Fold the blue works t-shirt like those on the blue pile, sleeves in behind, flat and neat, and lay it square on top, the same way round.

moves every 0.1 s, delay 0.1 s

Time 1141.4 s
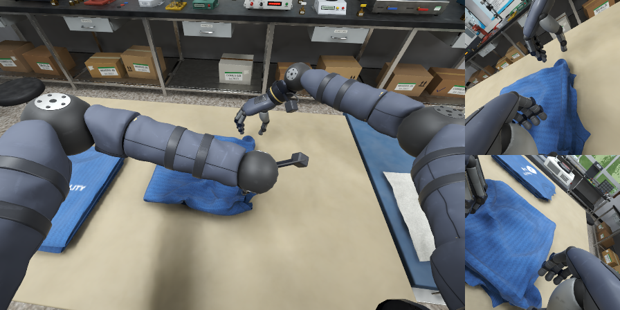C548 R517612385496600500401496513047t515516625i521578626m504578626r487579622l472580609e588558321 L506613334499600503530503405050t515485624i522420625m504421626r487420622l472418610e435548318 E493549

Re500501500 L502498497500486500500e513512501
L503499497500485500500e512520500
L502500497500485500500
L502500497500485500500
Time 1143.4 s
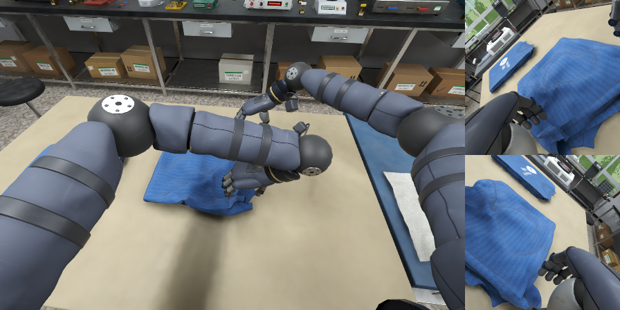C548 R517611385496600501401496513047t515516625i521578626m504578626r487579622l472580609e588557321 L509611328496600502594504467050t515485624i522420625m504421626r487420622l472418610e458547316 E493549

hold
hold
hold
R500502499t500498500i500502500m500502500r500502500l500503500 L500502499t500502500i499498500m500498500r500498500l500498500
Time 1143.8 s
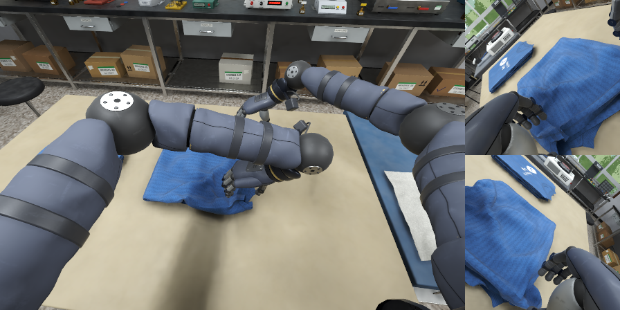C548 R517611385496600500401496513047t515516625i521578626m504578626r487579622l472580609e588556321 L509611328496600502594504467050t515485624i522420625m504421626r487420622l472418610e459546316 E493549

R500504499500500501500 L501504499
R500506498t500498500 L501506499500499501500i500499500
R500507498500500501500 L501507499
R500508498500500502500 L501508499501499502500
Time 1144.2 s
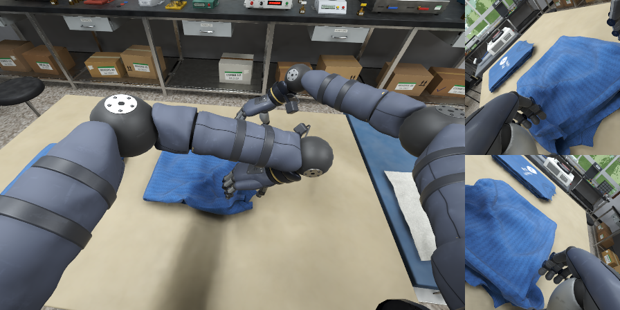C548 R517613385495600500401495513051t515514625i521580626m504580626r487581622l472583609e589557321 L509613327495600501595505468053t515487624i521419625m504419626r487419622l472416609e459547316 E493549

R500508498 L501509500501499502500
R500509498501500502500 L501510500500499502500
R500510499501500502500 L501510499500499501500
R500511499 L501510499501499501500
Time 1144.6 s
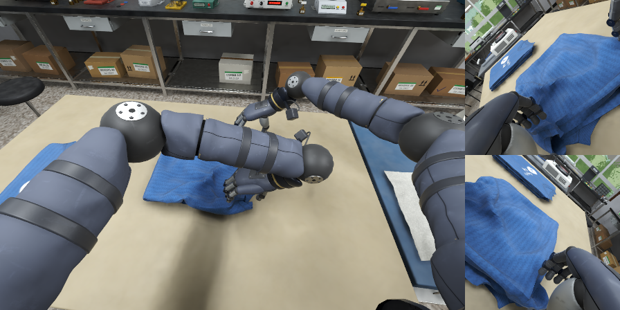C548 R517617384492600501401492513051t515514625i521580626m504580626r487581621l472583609e590560320 L510617327492600502595508469053t515487624i521419625m504419626r487419622l472416609e462550315 E493549

R500510500500500501500 L500511500501499501500
R500510500 L499511500
R500510500 L500510500e500511499
R500510500 L500510500e500513499
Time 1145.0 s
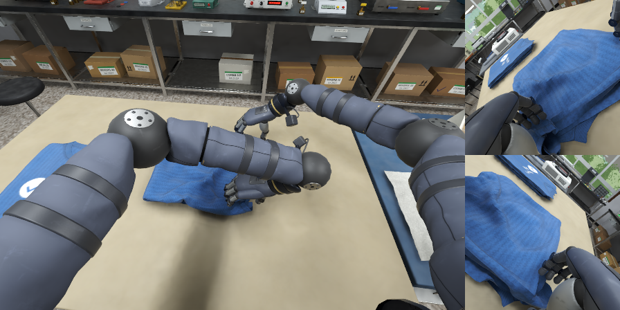C548 R517622384491600501401491513051t515514625i521580626m504580626r487581622l472583609e590563319 L510622327491600503595509470053t515487624i521419625m504419626r487419622l472416609e463553315 E493549

R500509500 L500510500e500511499
R500509499 L500508500e501508499
R500508499 L500507499500500501500e501506499
R500506500500500501500 L500506499e501504499
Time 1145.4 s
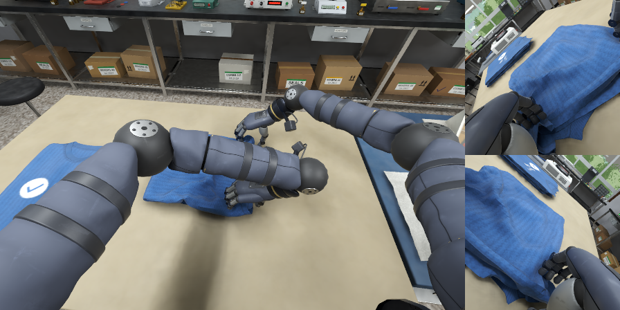C548 R517626384491600501401491513051t515514625i521580626m504580626r487581622l472583609e589565319 L510626327491600503595509470053t515487624i521419625m504419626r487419622l472416609e463558314 E493549

R500505500 L500505500e501504499
L500503500
hold
hold
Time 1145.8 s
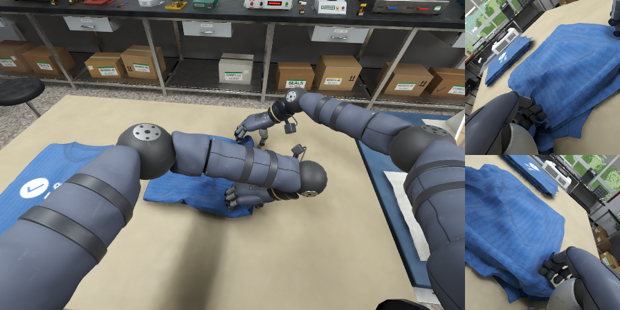C548 R517627384490599502401490513051t515514625i521580626m504580625r487581622l472583609e589567319 L510628327490599503595510470053t515487624i521419625m504419625r487418622l472416609e464559314 E493549

hold
Rm501500500
Li499500500r500499500
Ri501500500
hold
R499502500t500503500i500499500r500494500l501494500 Lt500497500i500501500m500501500r500506500l500506500
Rt501509499i500495499m500498500 L499501500t501490499i500505500m500503500
R498502500t500502500i500499500m499500500r500495500l500495500 L498501501t500498500i500501500m500501500
Rt501513498i500492499m499496500r500497500l500497500 L498501501t501487498i500508499m500505499r500504500l500503500
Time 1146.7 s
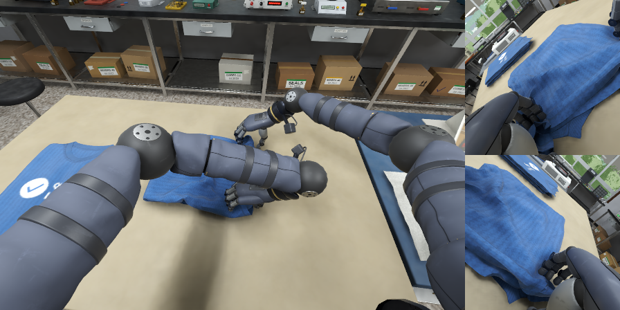C548 R517627384490599502401490513048t515516624i521579625m505580625r487577622l473579609e588567319 L510628327490599503595510470050t515484624i521420625m504419625r487422622l472420610e464559314 E493549

R498502499t499500500i500498500m500498500r500499500l500499500 Lt502473493i500516497m500509498r500504500l500504500
Rt500506499i500496500r500498500l500498500 L498501501t504461486i500523495m500513497
R499502500500500500500t501520495i499489498m500494499r500497500l500497500 L498501501500500500500t503468487i500520495m500513498r500505500l500505500
R498501500t503535487i499481495m500490498 Lt501487495i500511498m500510499r500507500l500507500
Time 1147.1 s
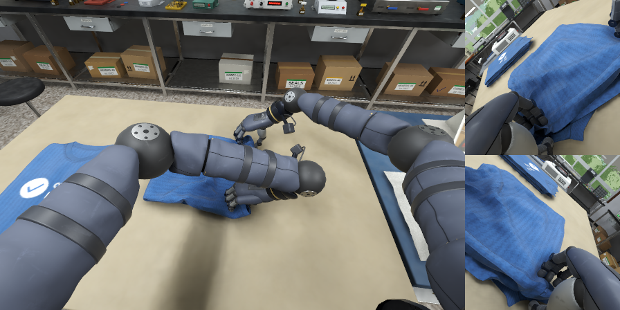C548 R516627384490599502401490513038t515522624i521574625m504577625r487574622l473576609e588567319 L509628328490599503595510470012t517459619i521435623m504428623r487426622l472425609e463559314 E493549

Rt504537484i499479494m500488497r500497500l500497500 L499501500t500497500i500507499m500505500
R499502500500500501500t503521490i500485496m500490498r500495500l500495500 L498501501501500501500t499508504i500502500m500499501r500502500l500502500
R499501500t501508498i500490498m500494500r500493500l500493500 L498501501t498519507i500496501m500496502r500499500l500498500
R499501500t500501501i500492499m500497501r500494500l500494500 Lt498523508i500493502m500494503r500498500
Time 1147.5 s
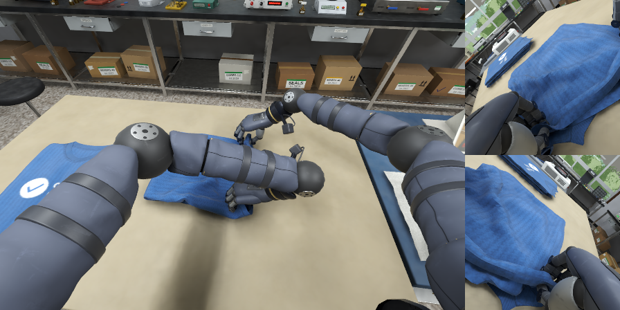C548 R515628384489599502401489513000t517549616i521563623m504566622r487570622l472572609e588567319 L508628328489599503595511470000t517452617i521438623m504437622r487432622l472431610e463559314 E493549

R499501500500500501500t500498502i500494499m500498501r500495500l500495500 L498501501500500501500t498519506i500494503m500496503r500501500l501500500
R498501500t499495504i500495500m500498501r500496500l500496500 L497501501t499508502i500496502l500501500
R498501501500500501500t500495503i500497500r500496500l500496500 L498501501500500501500t500496500i500499500r500506500l500506500
R498501501500500501500t500495503 L498501501t501487497i500504498m500501500r500506500l500506500
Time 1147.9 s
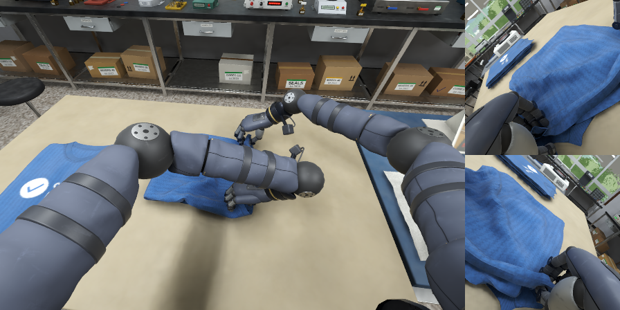C548 R515628384487599502402487513001t516546619i521561624m504564623r487563622l472565609e588568319 L508628328488599504595513470025t515474625i521433626m504434625r487432622l473430610e463559314 E493549

R498502500500500502500t501503499i500496499m500498500r500497500l500497500 L498502501501500501500t502478494i500509497m500503499e502496500
Rt500502500i500497500 L497501501501500502500t503470488i499515496m500506498
R499501500500500501500t501509496i500494498m500498500r500498500 Lt504469483i499517494m500508497
R499501500500500502500t502516493i499491497m500496499l500499500 L499501500500500501500t503475486i499516494m500507498r500502500l500502500
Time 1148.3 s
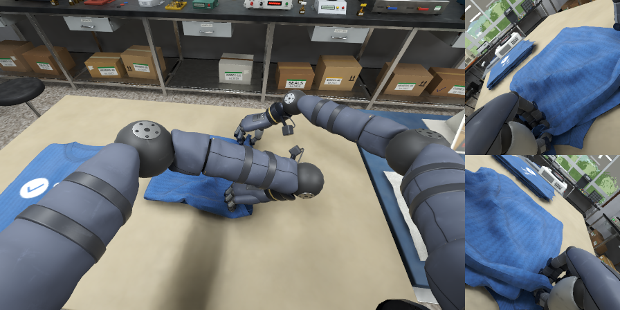C548 R514628384485599502402485513002t516543621i521558624m504561623r487559622l472561609e588569319 L507628328486599505594515470002t517455620i521439623m504438623r487437622l473436610e464558314 E493549

R498502500500500502500t503525487i499486494m500493498r500499500l500499500 L499501501500500501500i500518493m500507498r500502500
R498501500500500502500t504529484i499483493m500492498r500499500 L498501501500500502500t504477486i500519492r500502500l500503500e502496500
R498501500500500502500t504529482i499482492m501492497r500498500l500498500 L498501500501500502500t504476486i500521492m500507498r500502500e504495500
R498501501500500502500t504530482i499481492m501492497 L499500501501500502500r500502500l500502500e504497499
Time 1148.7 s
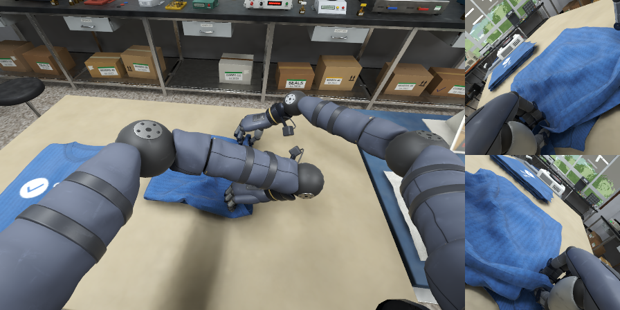C548 R513627384482598503402482512000t516544621i521558624m504559623r487558622l472560609e588570319 L506627328484599505594517470000t517451619i521438624m504441623r488440622l472438610e465557314 E493549

R498501501500500502500i499480491m501491497r500498500l501498500 L498501501m501507498r500502500l500502500e504498499
R498502500500500502500t505530482i500479491 L498502501501500502500t503476485i497522491m501508497r500502500
R499502500500500502500r500498500l500498500 L498501500501500502500l500502500
R499501500t505531481m500491496 L499500500500500502500
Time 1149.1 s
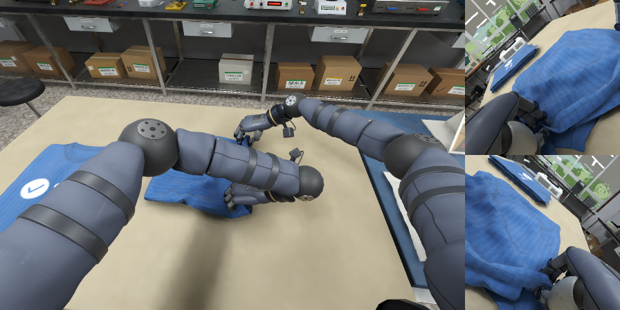C548 R513628384479598503403479512000t516545621i521558624m505558624r487556622l473558609e588571318 L505629329481598506593520471000t517450619i523438625m504442623r488442621l472440610e466557314 E493549

Rl500499500 L498501501500500502500i497523491r500501500e503498500
Ri499478491 Le501497500
Lt504476485
L500500500t504475485l500501500
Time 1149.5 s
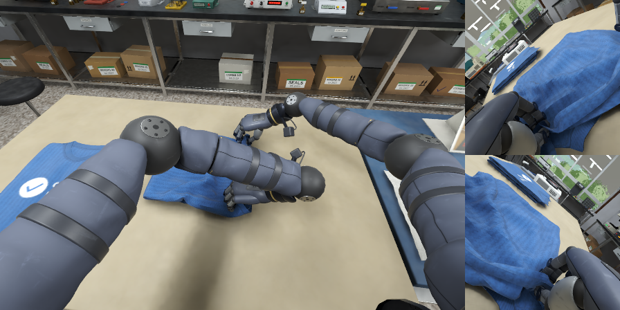C548 R512627384478597503403478512000t516545621i520559625m504558624r487554622l472557609e588571318 L505627329478597507593523471000t516450619i521438625m504442623r488444621l472441610e467555314 E493549

Rm500490496l500499500 Li499524490m500508497
hold
Rt505532481r500499500 Lr500501500
Ri500477490 Lt506475484
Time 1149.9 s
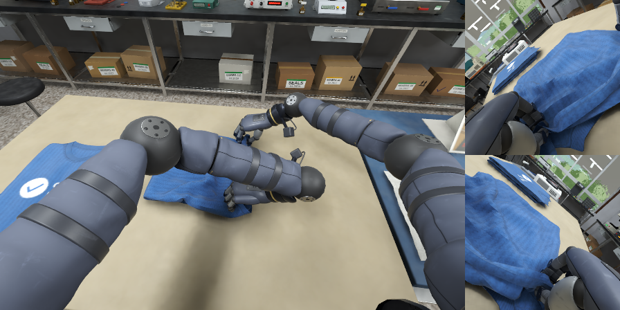C548 R512627384478597503403478512000t515545621i519558625m503558624r487554622l472556609e588571318 L505628329478597507593523471000t514450619i518437625m503443623r488444621l472442610e467555314 E493549

hold
hold
Rt504530481m502490496r500499500l500499500
hold
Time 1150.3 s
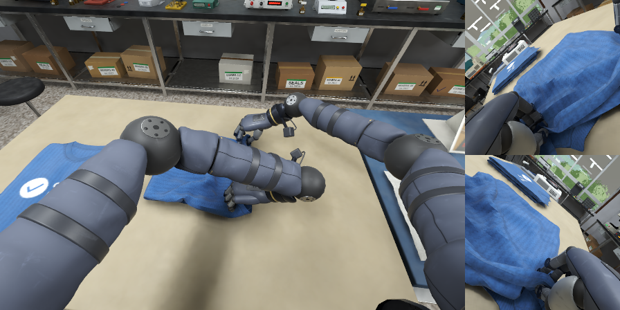C548 R512627384478597503403478512000t516548621i525558625m503557624r487553622l472556609e588571318 L505628329478597507593523471000t514450619i517437625m503443623r488444621l472442609e467555314 E493549

Rt505529482
Rl500499500
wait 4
R499500500 L499499500500500499500
R499497500500500499500 L498497501
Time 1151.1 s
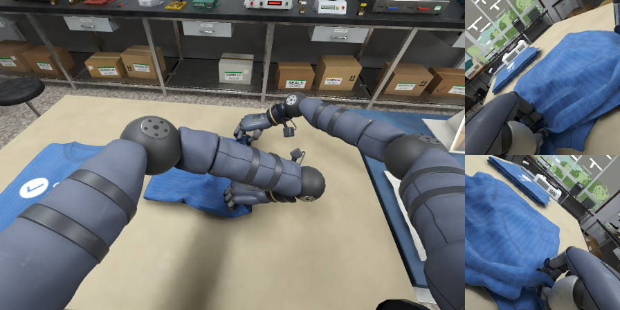C548 R512627384478597503403478512000t516549621i526558625m505558624r487553622l472554609e588571318 L505628329478597507593523471000t514450619i517437625m503443623r488444621l472442609e467555314 E493549

R498496500500500498500 L498495501500500499500
R497495500 L497495500500500498500
R496494500499500498500 L497495500499500498500
R496495500m500489495 L497496501499500498500
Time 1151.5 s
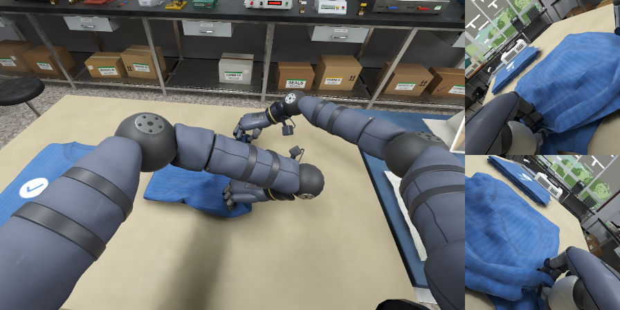C548 R512626384479598503403479512000t516549621i526558625m505558624r487553622l472554609e588570319 L504626329480598507593521470000t514450619i517437625m503443623r488445621l472442609e465554314 E493549

R496497500500500498500 L496497501499499498500
R496499500500500498500 L496498501499499498500
R496499500500500498500r500499500 L496500501500500498500e491504502
R496501500500500498500e496495503 L496502501e491507501
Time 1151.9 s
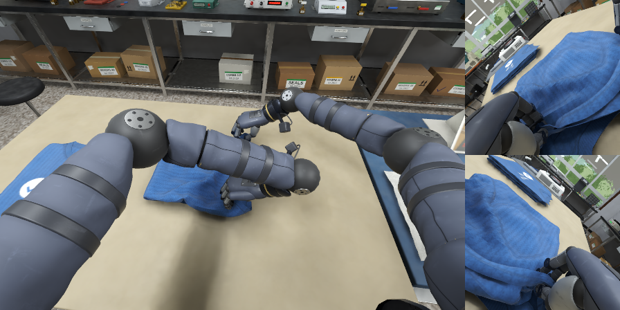C548 R510625384483598502402482513000t516549620i526558625m504557624r487553622l472554609e586568320 L503624329483598505594517471000t514450619i517437625m503443623r488445621l472442609e462553315 E493549

R496503500500500498500 L496503501499500499500e493507501
R496503501 L497504501499500498500e493504501
R497504500500500499500 L497504500e494505501
R497503500500500498500 L498503500500500498500t506475485e494507500
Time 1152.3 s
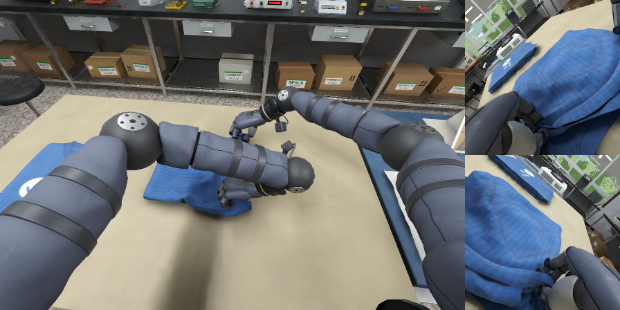C548 R509625385485599502402485513000t516549620i526558625m504557624r487552622l472554609e585567321 L501625330486599504594515470000t514450619i517437625m503443623r488445621l472442609e459555316 E493549

R498503500499500495500t503519489i494483492m501493497r500502500l500502500 L498503500499500496500t504484491i503520493m501505498r500498500l500498500e489510500
R499502500499500492500t501500499i495492497m500499499r500506500l500506500 L499502500498500492500t502503501i503509498m501499500r500494500l500495500e483510501
R500501500499500490500t500483504i496504500m500505501r500511500l500508500 L500501500497500491500t501519505i503499500m501493502r500490500l500491500e481512501
R501500500499500490500i498502500m500503501r500508500l500507500 L500499500497500491500t499520505i501500500m500494501r500493500l500494500e481513500
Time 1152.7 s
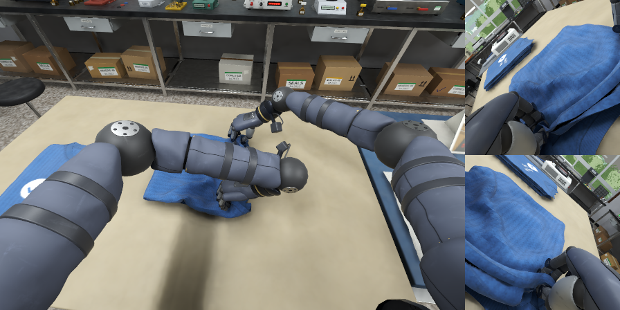C548 R508627385492600501401492513000t514549620i523558625m504557624r487554621l472556609e582566322 L501627330492600503595508470000t516451619i520437625m504442624r488443621l472441609e454560316 E493549

R501499500499500490500t501478504i498509500m501509501r500509500l500508500 L501499500497500491500t499525504i501493500m500490501r500492500l500492500
R501499500499500490500t500490501i499506500m501506501r500503500l500504500 L501499500497500490500t500510501i501497500m500493501r500498500l500497500
R501499499499500490500t500492500i499511499m501511500r500507500l500508500 L501499500497500490500t500508500i500493500m500488501r500494500l500493500
R501499500499500491500t500499500i499507500m500507501r500503500l500504500 L500499500498500491500t500501500i500497500l500496500
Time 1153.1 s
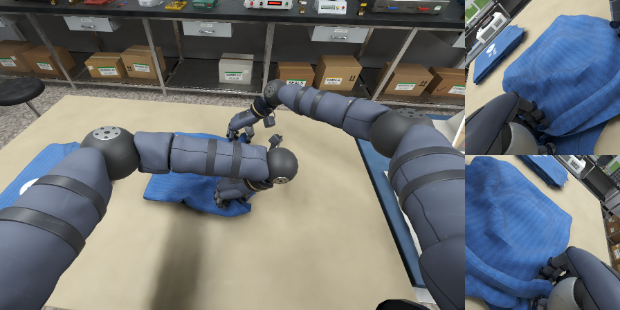C548 R509626385507600499401507513021t515528625i521564625m504564625r487564621l472565609e578561325 L502626329507600498595493470026t515475624i521433625m504434625r488434621l472432610e446563316 E493549

R502500500t500496500i499510500m500510500r500507500l500507500 L501499500499500495500t500504500i500494500m500488500r500493500l500494500
R502500500500500498500t500496500i500508500m500509500r500505500l500505500 L503500499t500503500i500496500
R503500499t500494500i500509500m500510500r500506500l500506500 L504500499t500505500i500493500m501490501r500495500l500495500
R503500499t500495500i500508500m500508501r500505500l500505500 L503500499t500505500i500494500m501492501r500496500l500496500
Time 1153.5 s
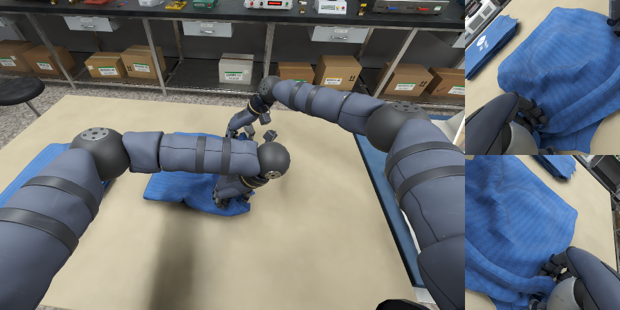C548 R510626384516599498402516513034t515524624i520574625m504573625r487571622l472572609e576558326 L503626329515599496594485470037t515478624i521427625m504424624r488427621l472426610e443563316 E493549

R503500500t500495500i500507500m500507501r500505500l500505500 L502500499t500506500i499493500m501491501r500495500l500495500
R502500500t500494500i501507500m500508501r500506500l500506500 L502500499t500505500i499494499m500492500r500495500l500495500
R502501500r500504500 L503500500t500505500i499494499m500493500r500496500l500495500
R503501500t500495500i501504500m500506500r500504500l501504500 L503501500
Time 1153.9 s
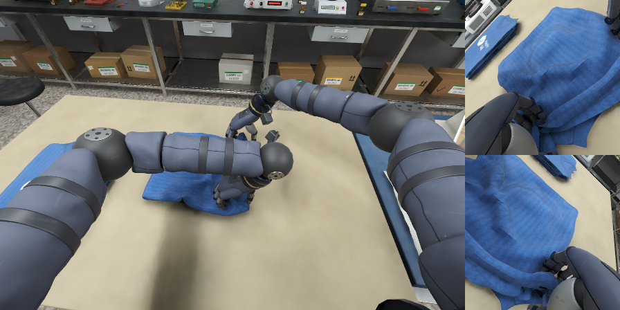C548 R512625384516599498402516513048t515518624i520582625m504581625r487577622l472579609e577558325 L504625329515599496594485470050t515484624i521419625m505417625r488422621l472420610e444563316 E493549

R503501499 L502501499i500498500m500497501
R502501499i500501500m499502500 L501500500m500499501
R502501500i500499500m499500500 Li500501501m500501501
Ri500497501m499499501 L500501500i500503501m500502501
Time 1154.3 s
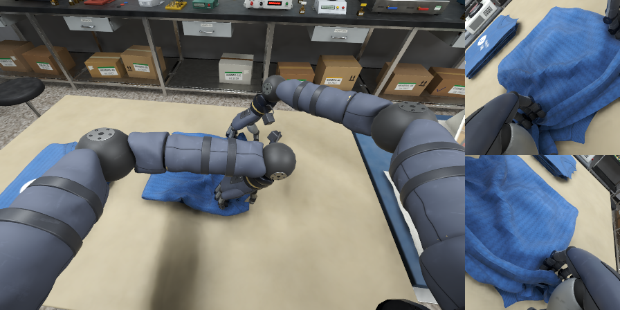C548 R513625384516599498402516513057t515514624i521586625m504585625r487580622l473583609e578558325 L505625328514599496594485470057t515487624i521415625m504414625r488420621l472417610e445564316 E493549

R502501500500500501500i500496501m500498501 L500501500500500501500i500504500m500503500
R502501500500500502500i500496501m500497501 L501502500500500502500i500503500m499503500
R501502500500500504500i500496500 L502502500501500504500i500503500m499503500
R501503500500500506500m500498500 L502503500502500505500i500501500m500503500
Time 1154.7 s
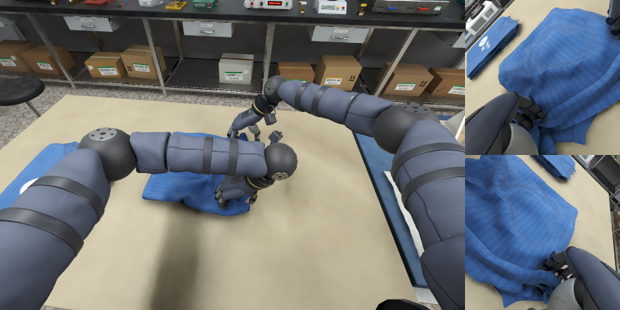C548 R513625384514599498402514513055t515513624i521583626m504583625r487581622l473583609e579559325 L505625328513599496595487470054t515487624i521419625m504417625r488420621l472417610e446564316 E493549

R502504500501500508500m500498500 L502503499502500507500
R503505500501500508500i501498500 L502504499502500508500m500502501
R502504500501500508500 L503504499503500508500m500502501e517495499
R502504500501500508500m501499500 L502504500503500508500e518492499
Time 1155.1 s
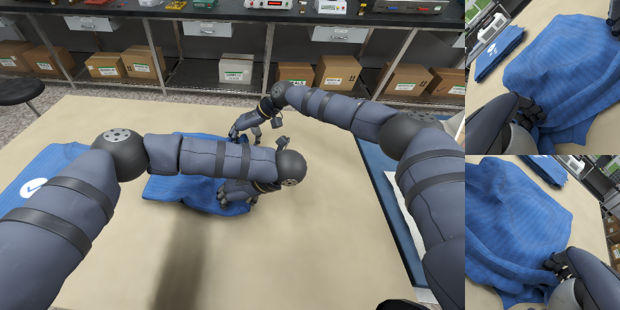C548 R513626384503600500401503513052t515513624i521580625m504581625r487581622l473583609e583562323 L506626328502600499595497470052t515487624i521420625m504419625r488420621l472417610e452564316 E493549

R502505500501500508500 L501504500502500507500e516492499
R502504501501500507500 L501504500501500506500e514494498
R501504500500500505500i499500500 L501504500501500504500m500501500e511497498
R500503500500500503500 L501503500501500502500e507498499
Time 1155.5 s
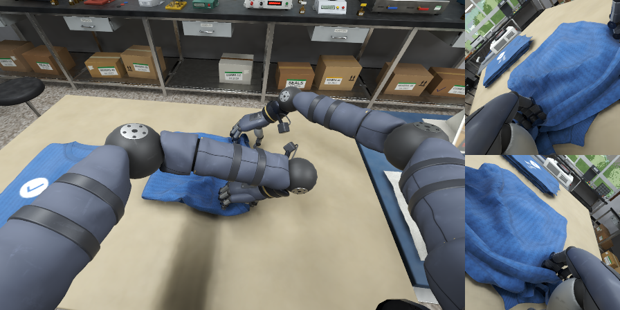C548 R514628384491600502401491513051t515513624i522579626m504580625r487581622l473583609e586567320 L506628328491600502595510470052t515487624i521420625m504420626r488420621l472417610e459560315 E493549

R500503500 Le503499500
L500503501500500500500
Ri500501500
Lt501500500
